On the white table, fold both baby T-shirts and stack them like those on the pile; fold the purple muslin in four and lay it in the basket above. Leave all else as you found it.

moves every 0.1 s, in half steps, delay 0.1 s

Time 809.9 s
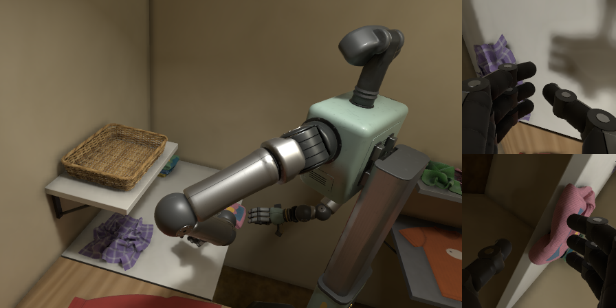C531 R561749519415549522447428455058t500462645i523537647m500537646r477536647e676670532 L491726462449577538562564454007t500513645i523488647m500488647r477488647e487624385

R502498499589448478500
R503500501589448478500
R502500499591448477500
R502498499590448476500
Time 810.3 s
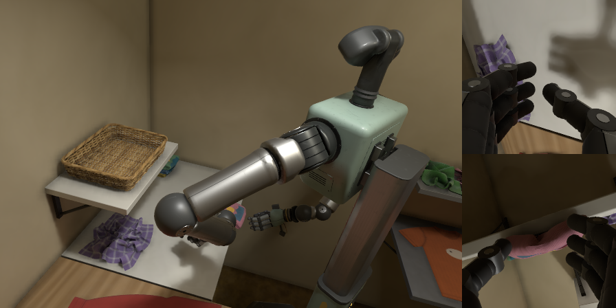C531 R562750519415548522467485407058t500462645i523537647m500537646r477536647e671670538 L491726462449577538562564454007t500513645i523488647m500488647r477488647e487625385

R502498499586450478500
R501498502589448478500e470496524
R500500500588448477500
R500498500588450477500
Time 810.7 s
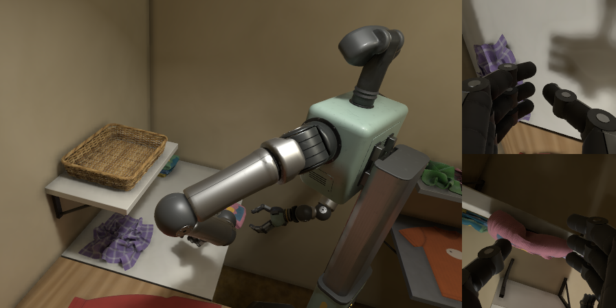C531 R561749519415548522507551414058t500462645i523537647m500537646r477536647e666669542 L491726462449577538562564454007t500513645i523488647m500488647r477488647e487624385

R502500499588450477500
R502498499589448478500
R503498501581452481500
R503498501552470486500
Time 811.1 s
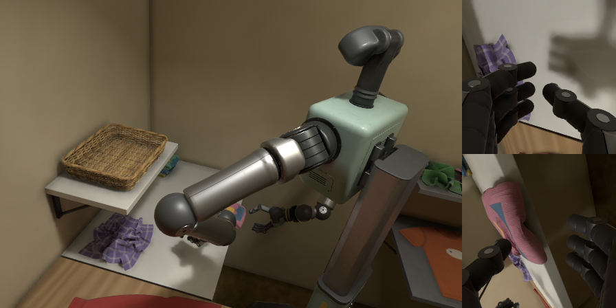C531 R561749518415548522541586470058t500462645i523537647m500537646r477536647e660668546 L491726462449577538562564454007t500513645i523488647m500488647r477488647e487624385

Re488498507
hold
hold
R492502502499500503500t500498500i500502500m500501500r500502500
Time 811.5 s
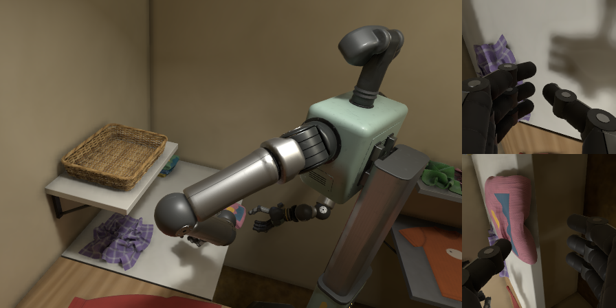C531 R561749519415548522547587488058t500462645i523537647m500537646r477536647e658667548 L491726462449577538562564454007t500513645i523488647m500488647r477488647e487624385

R481504507500498504500t500495500i500505500m500505500r500505500
R474504508500498504500r500505500
R477504509500500504500
R477502509500500504500
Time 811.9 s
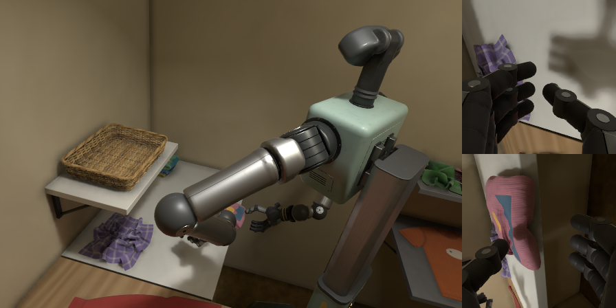C531 R557750520414546521545589488065t500458645i523541647m500541647r477541647e656668547 L491726462449577538562564454007t500513645i523488647m500488647r477488647e487624385

R476502507500498504500
R476500507
R477498509499500503500
R476498507
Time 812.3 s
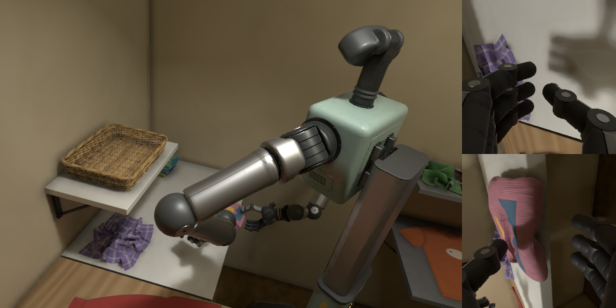C531 R551751522413544521542590489067t500457645i523541647m500542646r477541647e653669547 L491726462449577538562564454007t500513645i523488647m500488647r477488647e487624385

R476498507500500500500
R478498506
R478498506
R478498506
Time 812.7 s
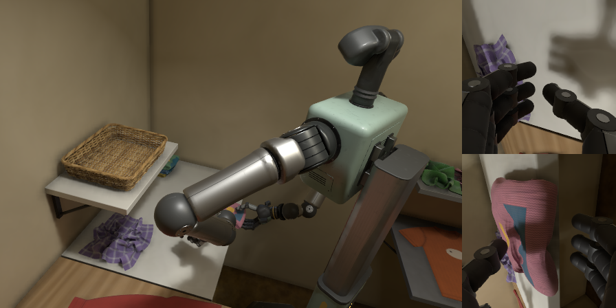C531 R546751523412544521542590489067t500457645i523541647m500542646r477541647e649669547 L491726462449577538562564454007t500513645i523488647m500488647r477488647e487624385

R479496508
R487498505
hold
hold
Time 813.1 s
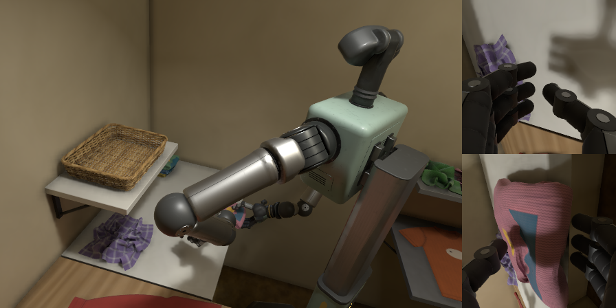C531 R542750524412544521542590489067t500457645i523541647m500542646r477541647e647669547 L491726462449577538562564454007t500513645i523488647m500488647r477488647e487624385

R503498498
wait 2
R503496501t500503500i500497500m500496500r500497500
R504492500t500507500i500493500m500493500r500493500
R506492499t500510500i500490500m500490500r500490500
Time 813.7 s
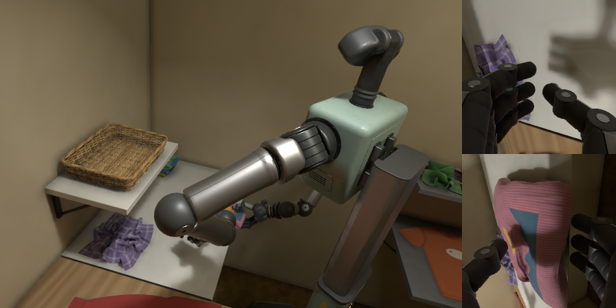C531 R542750524412544521542590489064t500458645i523540647m500540646r477540647e647669547 L491726462449577538562564454007t500513645i523488647m500488647r477488647e487624385

R506494499t500512500i500488500m500489500r500488500
R504494500t500512500i500488500m500488500r500488500
R504494500t500512500i500488500m500488500r500488500
R504496500t500512500i500488500m500488500r500488500
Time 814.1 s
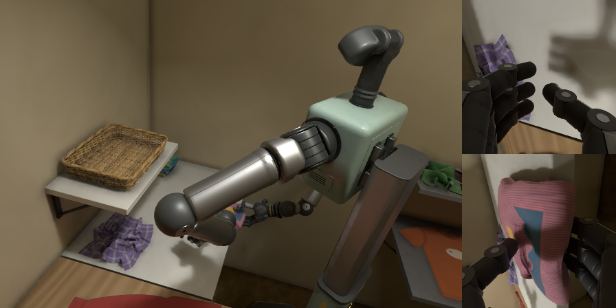C531 R543749524412544521542590489039t500470645i523527647m500527647r477527647e648669548 L491726462449577538562564454007t500513645i523488647m500488647r477488647e487624385

R504498500t500513499i500488499m500488500r500487499
Rt500513499i500487499m500488500r500487499
R500500500t500506498i500496499m500497499r500495499
R500500500t500511496i500493498m500493498r500493498
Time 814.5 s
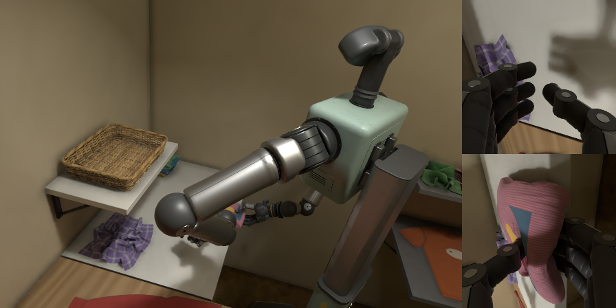C531 R544749524413544520543590489014t500484645i523515647m500516647r477516647e649669548 L491726462449577538562564454007t500513645i523488647m500488647r477488647e487624385

R500500500t500514494i500491497m500491497r500490497
R503502501
R503504501
Rt500508497i500496499m500494498r500495498
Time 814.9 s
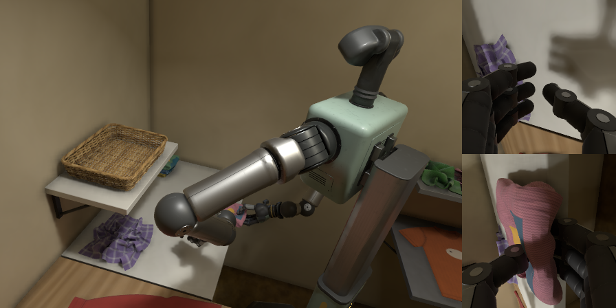C531 R544749524412544521542590489002t500492642i523508645m500512646r477509645e649669547 L491726462449577538562564454007t500513645i523488647m500488647r477488647e487624385

R505504497m500494498
R506506499
R504506500m500493498r500497499
R504506500
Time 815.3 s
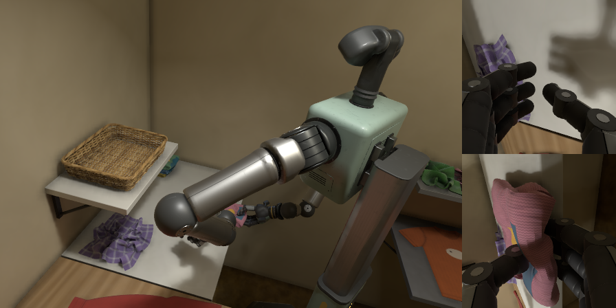C531 R545751524412544521542590489002t500492642i523506644m500512646r477507645e649669547 L491726462449577538562564454007t500513645i523488647m500488647r477488647e487624385

Rt500507497
R506504499i500499500m500493498
R506506499t500506498r500498500
Rm500494498
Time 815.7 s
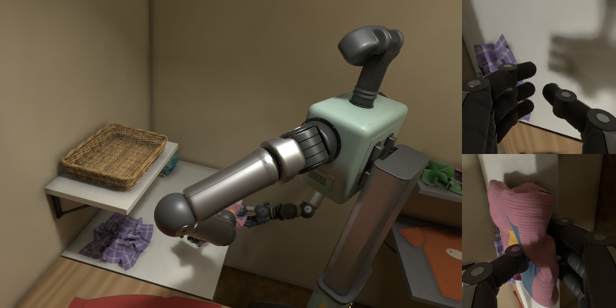C531 R545752523412543521542590489003t500492642i523506644m500512647r477507645e649670546 L491726462449577538562564454007t500513645i523488647m500488647r477488647e487624385

Rt500506498
Rt500505498i500500501r500499499
Rt500504499i500501501r500499500
Rt500503499m500495498
Rt500502500i500501500m500496499r500499500
Rt500501500r500499500
Rm500497499r500501500
Rt500501500i500501500
R500498500
R496488500501500497500t500505498i500498499m500495498r500497499
R490476503500500496500t500511495i500495498m500492497r500494498
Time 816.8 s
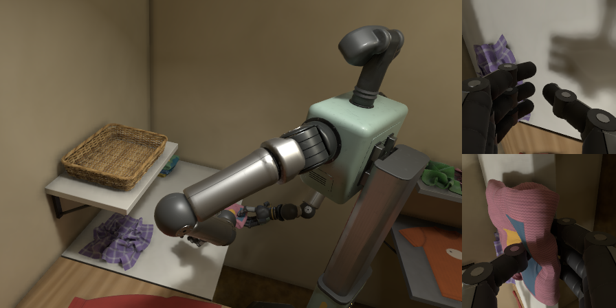C531 R546752523412544521542590489004t500490644i523508646m500512647r477509646e649670546 L491726462449577538562564454007t500513645i523488647m500488647r477488647e487624385

R488468503499500494500t500512495i500494498m500491497r500493498e493484527
R486466504t500511495
R481470504500502496500
R479474503t500510495m500490496r500496498
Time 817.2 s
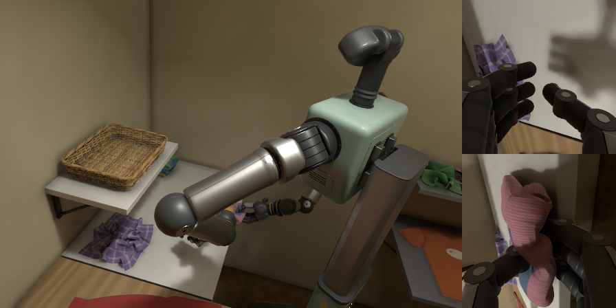C531 R543746524414547520545588488002t500493643i523504644m500512647r477505645e648667550 L491726462449577538562564454007t500513645i523488647m500488647r477488647e487624385

R474474503501502497500
R472474504499502498500i500498499
R474474503498502497500
R476474502
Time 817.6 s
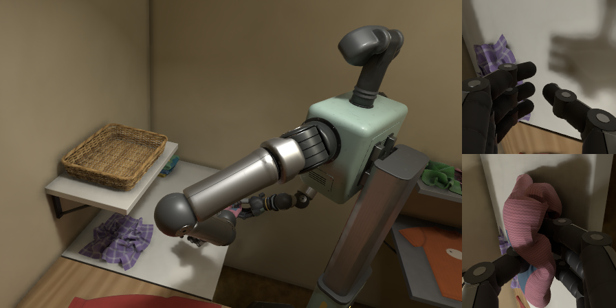C531 R537741525416549522547587488002t500493643i523504644m500512647r477505645e645666552 L491726462449577538562564454007t500513645i523488647m500488647r477488647e487624385

R474474503501500497500
R474474503501502497500
R474472503500502496500
R474474503
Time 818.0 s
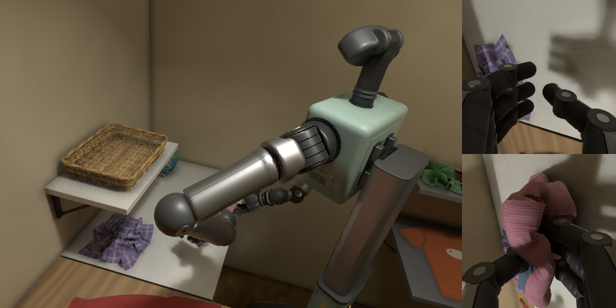C531 R531736525417551523550586487002t500493643i523504644m500512647r477505645e642664554 L491726462449577538562564454007t500513645i523488647m500488647r477488647e487624385

R474474503499502498500
R477474504499502498500
R474472503500502496500
R474474503
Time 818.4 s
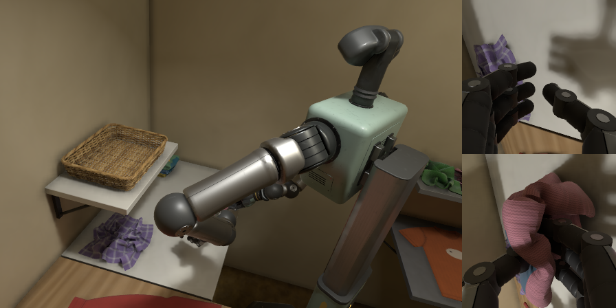C531 R525730526419553523551585486002t500493643i523504644m500512647r477505645e639663556 L491726462449577538562564454007t500513645i523488647m500488647r477488647e487624385

R475474505501502497500
R477472509501502497500
R479470508501502497500
R478470506501502497500
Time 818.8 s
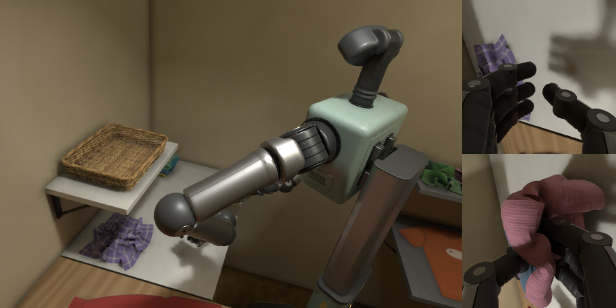C531 R520725527421555525554583485002t500493643i523504644m500512647r477505645e635662557 L491726462449577538562564454007t500513645i523488647m500488647r477488647e487624385

R476470507499502498500
R476472507498502497500
R476472507500502496500
R478472506
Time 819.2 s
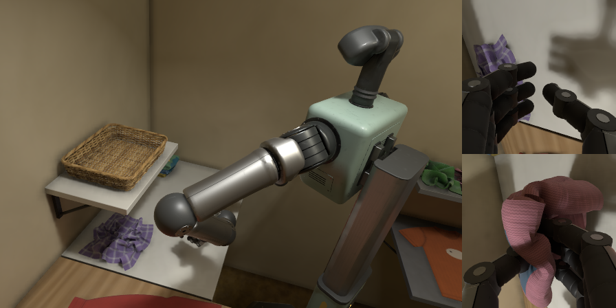C531 R514719529422557526555582484002t500493643i523504644m500512647r477505645e632660558 L491726462449577538562564454007t500513645i523488647m500488647r477488647e487625385

R479472508501502497500
R479470508501502497500
R478470506501502497500
R476472507501502497500
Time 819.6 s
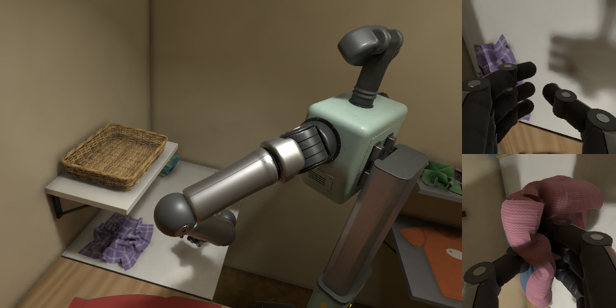C531 R509713530424559527557581484002t500493643i523504644m500512647r477505645e629659558 L491726462449577538562564454007t500513645i523488647m500488647r477488647e487625385

R476472507501502497500
R477472509501502497500
R479470508499502498500
R481474507499502498500
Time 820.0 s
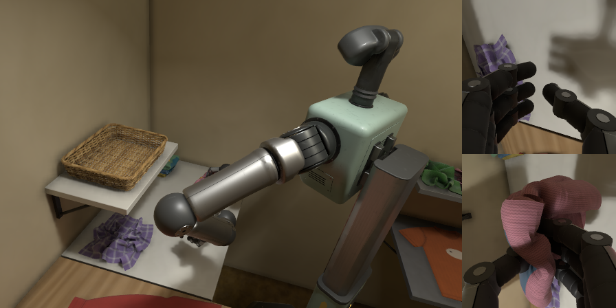C531 R503707532426561528559579484002t500493643i523504644m500512647r477505645e625659558 L491726462449577538562564454007t500513645i523488647m500488647r477488647e487625385

R489482504501500497500
hold
hold
hold
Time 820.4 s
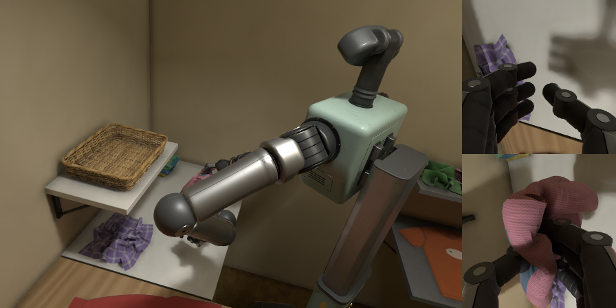C531 R500704533427562529560578483002t500493643i523504644m500512647r477505645e623659557 L491726462449577538562564454007t500513645i523488647m500488647r477488647e487625385

hold
R503498498e502508492
Re512526472
R502498496e520540454
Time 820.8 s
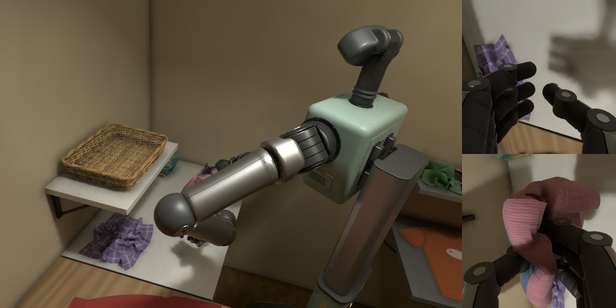C531 R500704533427562529560578483002t500493643i523504644m500512647r477505645e623659557 L491726462449577538562564454007t500513645i523488647m500488647r477488647e487625385

Re520542447
Re519540445
Re516538440
Re514536436
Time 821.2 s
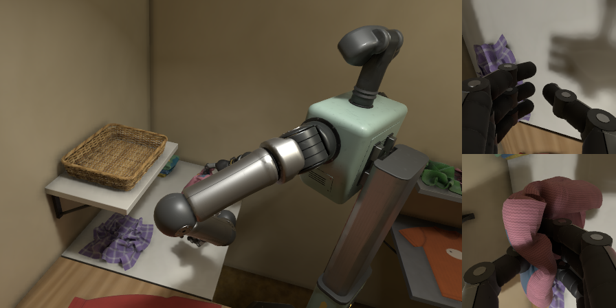C531 R500704533427562529560578483002t500493643i523504644m500512647r477505645e628668546 L491726462449577538562564454007t500513645i523488647m500488647r477488647e487625385

Re512530437
hold
hold
hold
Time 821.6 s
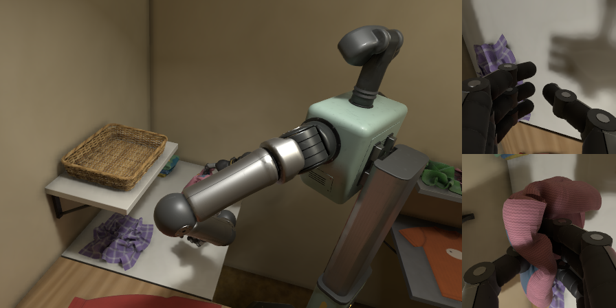C531 R500704533427562529560578483002t500493643i523504644m500512647r477505645e631674535 L491726462449577538562564454007t500513645i523488647m500488647r477488647e487624385

hold
hold
hold
hold
hold
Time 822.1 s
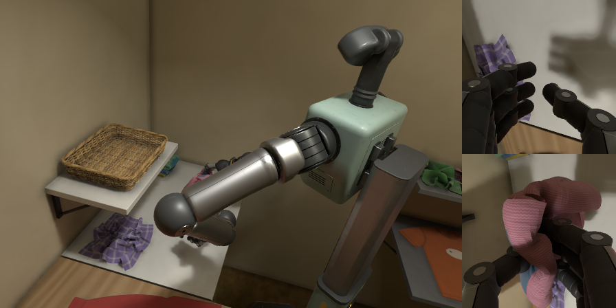C531 R500704533427562529560578483002t500493643i523504644m500512647r477505645e631674535 L491726462449577538562564454007t500513645i523488647m500488647r477488647e487625385

R510494517500504500500
R518490536498506501500e512490528
R522488545498506501500e515484542
R522488545500506500500e514484540
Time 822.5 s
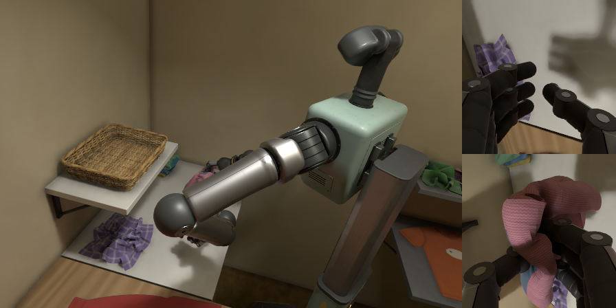C531 R502703538428562531559578481002t500493643i523504644m500512647r477505645e632673537 L491726462449577538562564454007t500513645i523488647m500488647r477488647e487625385

R521488544500506500500e515490526
R521486541500506500500
R521486541499506498500
R520488542499506498500
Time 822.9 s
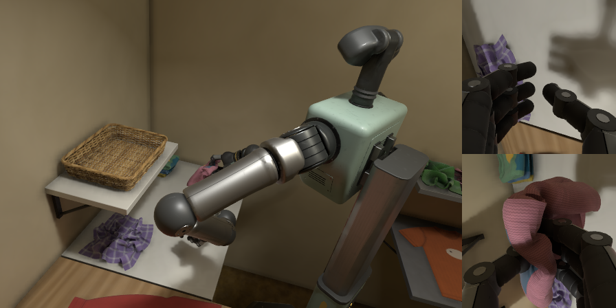C531 R506700547429562534558578478002t500493643i523504644m500512647r477505645e636671544 L491726462449577538562564454007t500513645i523488647m500488647r477488647e487625385

R521488544500506500500
R521488544500506500500
R521488544500506500500
R520486542498506501500
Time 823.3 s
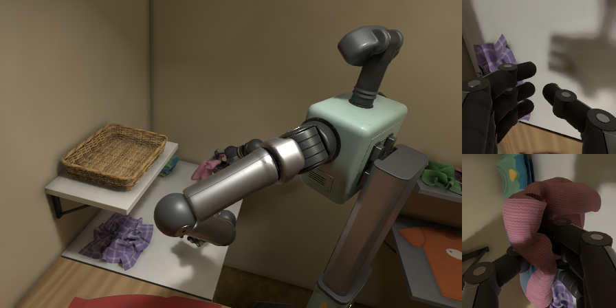C531 R510698557431563537558578476002t500493643i523504644m500512647r477505645e640670546 L491726462449577538562564454007t500513645i523488647m500488647r477488647e487625385

R522486543500506500500
R520488539500506500500e512502497
R514492524
hold
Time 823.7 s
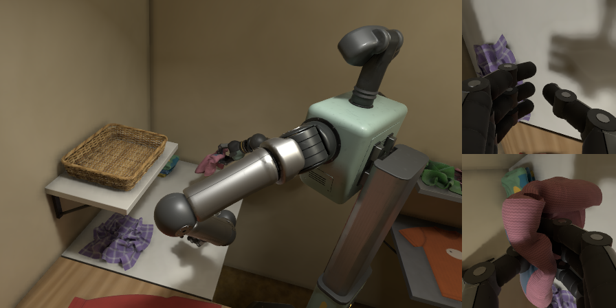C531 R514696565433563539557578473002t500493643i523504644m500512647r477505645e643670546 L491726462449577538562564454007t500513645i523488647m500488647r477488647e487625385

hold
hold
hold
Le509506488
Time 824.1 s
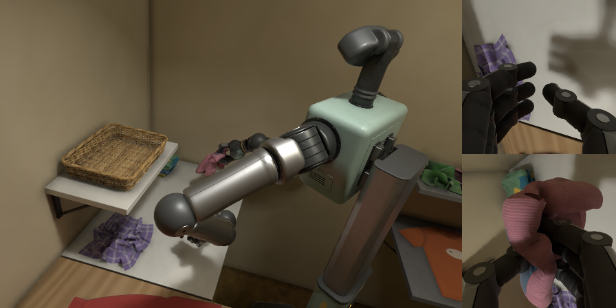C531 R514696566433563539557578473002t500493643i523504644m500512647r477505645e643670546 L491726462449577538562564454007t500513645i523488647m500488647r477488647e487625385

Le517510477
Le521512472
R502498499 Le520512475
Le521512476
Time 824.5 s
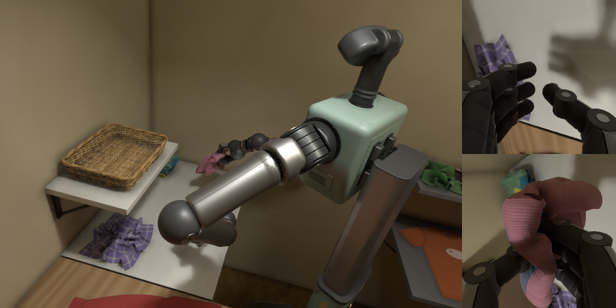C531 R514696566433563539557578473002t500493643i523504644m500512647r477505645e643670546 L491726462449577538562564454007t500513645i523488647m500488647r477488647e490626381

Le521512476
Le521512476
Le522514478
Le523514480
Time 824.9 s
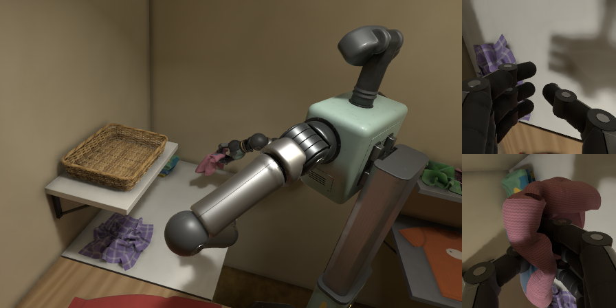C531 R514696566433563539557578473002t500493643i523504644m500512647r477505645e643670546 L491726462449577538562564454007t500513645i523488647m500488647r477488647e494629376

Le525514479
L503498498e525514479
Le526514481
Le527514480
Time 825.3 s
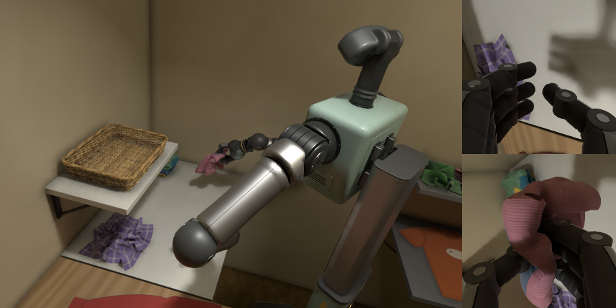C531 R514696566433563539557578473002t500493643i523504644m500512647r477505645e643670546 L491726462449577538561564454007t500513645i523488647m500488647r477488647e500632371

Le532518479
L502500499500498500500e534520478
Le536520479
Le539520480
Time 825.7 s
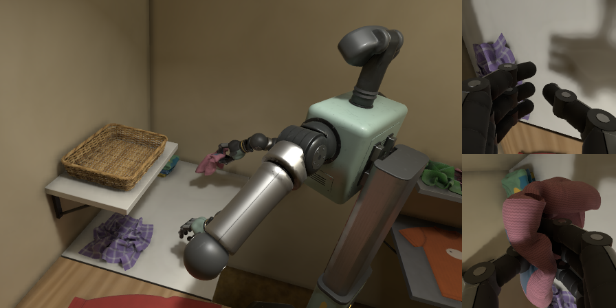C531 R514696566433563539557578473002t500493643i523504644m500512647r477505645e643670546 L491726462449577538562564454007t500513645i523488647m500488647r477488647e506635366

Le544522479
Le550524478
Le555526480
L503498498e559528482
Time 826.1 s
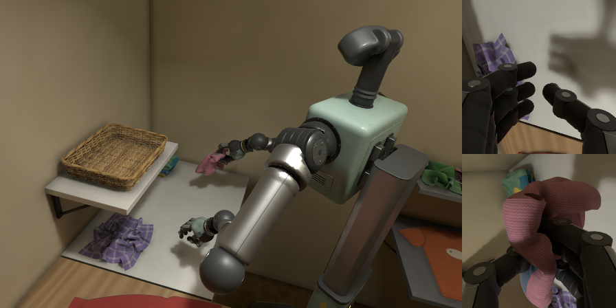C531 R514696566433563539557578473002t500493643i523504644m500512647r477505645e643670546 L491726462449577538562564454007t500513645i523488647m500488647r477488647e516640362

Le566530483
Le572532488
Le569530492
hold
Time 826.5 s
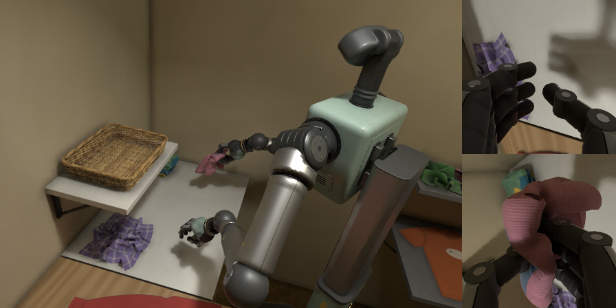C531 R514695566433563539557578473002t500493643i523504644m500512647r477505645e643670546 L491726462449577538562564454007t500513645i523488647m500488647r477488647e530646358

Le516508500
hold
hold
hold
